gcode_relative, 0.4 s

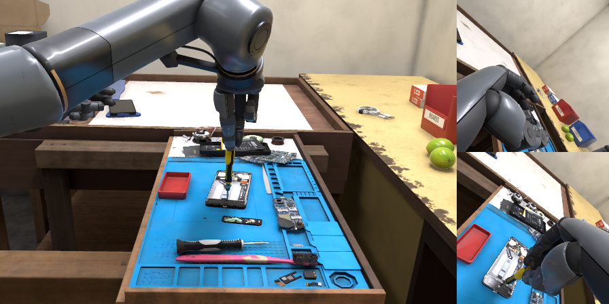R 725 -151 126, 4 6 -100, 51 86 7, 3, tips 16 35 123, 24 56 124, 6 54 124, -14 43 56. L 549 23 160, 89 -45 -2, -45 -89 -5, 43, tips 17 -17 124, 26 -76 125, 6 -76 125, -13 -40 67. Camera 451 -746 353, 39 85 -36, 91 -40 3

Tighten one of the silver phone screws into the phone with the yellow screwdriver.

T1 G91 G1 X0.4 Y2.5 Z0.0 A0.4 B0.4 C-44.3 S0.0
T2 G91 G1 X0.0 Y0.2 Z0.0
